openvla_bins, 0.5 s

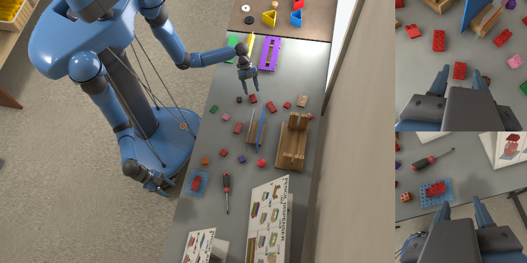R -132 273 1753, 72 50 48, -35 86 -37, 50. L 287 -218 1994, 28 90 33, -95 30 -1, 50. Base. Camera 1779, -13 -44 -89

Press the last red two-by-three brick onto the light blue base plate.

128 128 128 128 128 128 137 131 137 133 129 127 128 117 128 128 128
